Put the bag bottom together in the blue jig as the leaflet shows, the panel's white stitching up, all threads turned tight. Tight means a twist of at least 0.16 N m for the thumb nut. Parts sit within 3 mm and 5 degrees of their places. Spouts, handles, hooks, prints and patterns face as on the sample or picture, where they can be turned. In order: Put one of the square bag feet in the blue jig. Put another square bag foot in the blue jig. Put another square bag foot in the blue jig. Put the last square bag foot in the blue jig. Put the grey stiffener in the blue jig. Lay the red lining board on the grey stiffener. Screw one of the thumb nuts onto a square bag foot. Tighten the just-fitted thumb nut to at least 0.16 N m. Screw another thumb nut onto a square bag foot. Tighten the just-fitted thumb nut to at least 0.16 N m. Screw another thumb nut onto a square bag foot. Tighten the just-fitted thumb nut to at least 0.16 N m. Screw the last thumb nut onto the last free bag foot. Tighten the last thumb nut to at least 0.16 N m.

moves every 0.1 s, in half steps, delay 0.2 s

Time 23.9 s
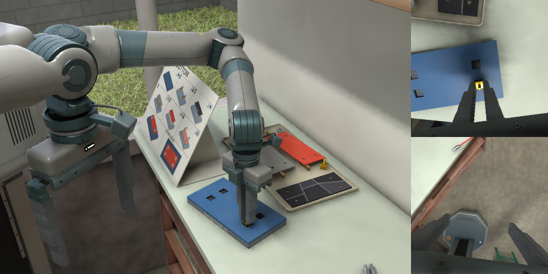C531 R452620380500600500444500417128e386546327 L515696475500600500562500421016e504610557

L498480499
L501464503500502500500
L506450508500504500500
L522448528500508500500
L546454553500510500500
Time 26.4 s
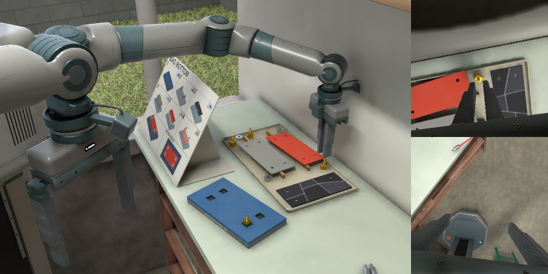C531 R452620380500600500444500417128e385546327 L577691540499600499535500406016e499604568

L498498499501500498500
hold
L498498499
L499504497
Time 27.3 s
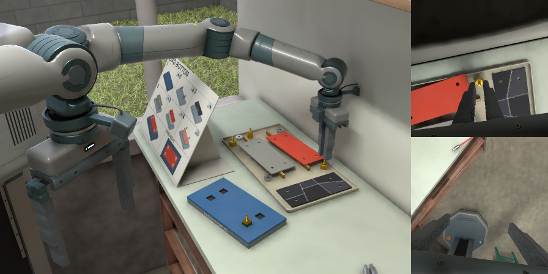C531 R452620380500600500444500417128e385546327 L578694541500600500534500406016e499605567

L497516501
hold
hold
hold
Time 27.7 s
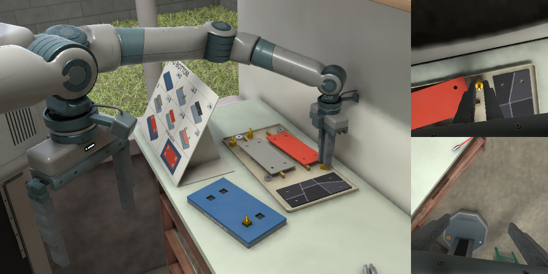C531 R452620380500600500444500417128e385546327 L578698540500600500534500406016e500607566

hold
L496496499500500500484
hold
hold
hold
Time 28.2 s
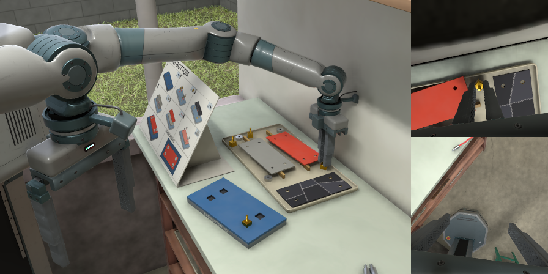C531 R452620380500600500444500417128e385546327 L578699541500600500534500406011e500608566

L498490499
L498480499
L496464499
L494448498501502498500
L479432493500506500500
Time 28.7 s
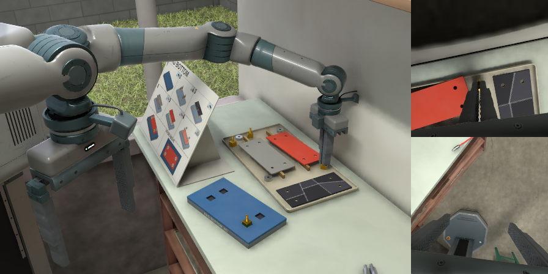C531 R452620380500600500444500417128e385546327 L578698540500600500534500406005e500607566

L455422483500512500500
L426428469500518500500
L400444458500518500500e458466564
L380468450499518502500
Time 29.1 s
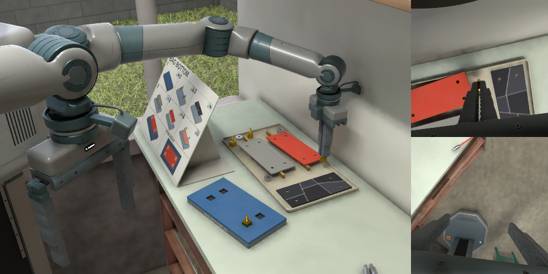C531 R452620380500600500444500417128e385546327 L576689539501600500532500405005e498604570

L371484445499516502500
L367494443499516504500
L365498443499516504500
L365498443499516504500
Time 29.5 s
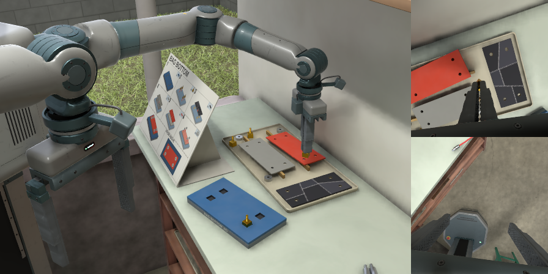C531 R452619380500600500444500417128e385546327 L560683532502600501522500403005e491599581

L365498443499518502500
L365498443499516502500
L365500445499518502500
L365500445499516502500
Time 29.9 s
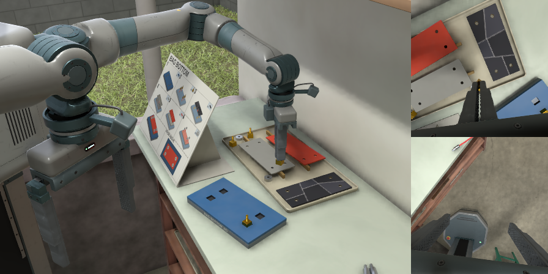C531 R452620380500600500444500417128e385546327 L540682523501600500514500401005e485598587

L365500443499516502500
L365500443499516502500
L367500443499516502500
L373506445499516502500e519508481
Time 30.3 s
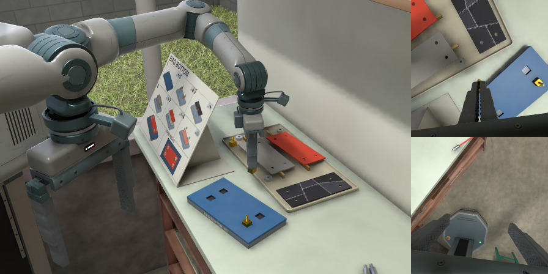C531 R452620380500600500444500417128e385546327 L519683515501600500504500400005e482597590

L384516451499516502500
L408528461499514502500
L439536475499510502500
L468540487499508502500
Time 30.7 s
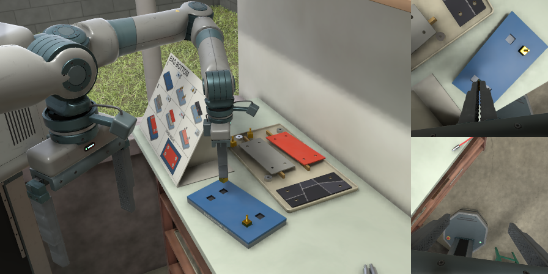C531 R452620380500600500444500417128e386546327 L499684506501600500496500400005e484599588

L487538496
L494528498
L496516499
hold
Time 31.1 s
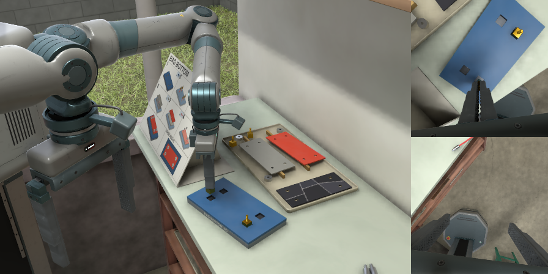C531 R452620380500600500444500417128e386546327 L492690503500600500490500400005e486601585

hold
hold
L499502502
L501508503
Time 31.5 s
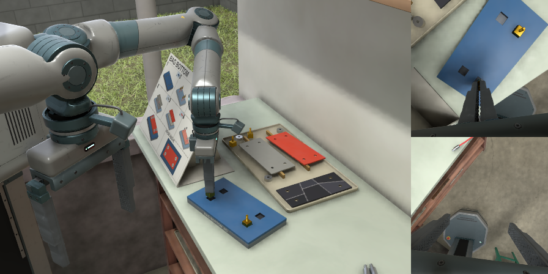C531 R452620380500600500444500417128e386546327 L491692503500600500490500400005e487602584

L501512503
L499514502
L498514499
L496514499
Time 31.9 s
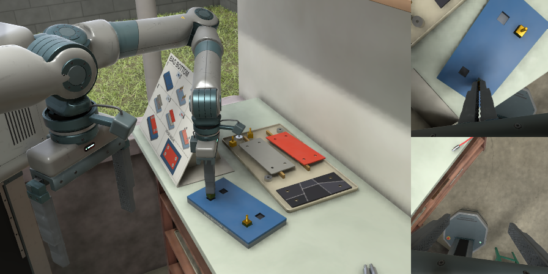C531 R452620380500600500444500417128e386546327 L492694503500600500490500400005e487602584

hold
hold
hold
hold
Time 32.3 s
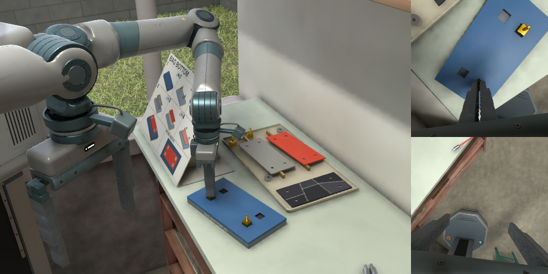C531 R452620380500600500444500417128e386546327 L492696503500600500490500400005e487603584

L497498501500500500511
hold
hold
L498498499
L498496499
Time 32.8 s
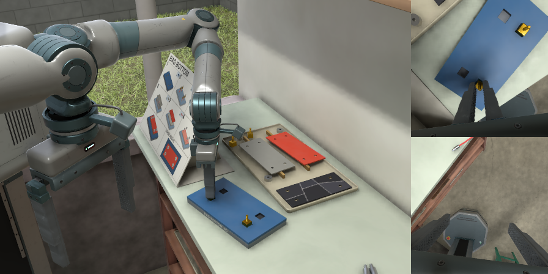C531 R452620380500600500444500417128e386546327 L492696503500600500490500400016e487603584

L498486499
L500472500
L503454503500498500500
L510440509
L532428525500496500500
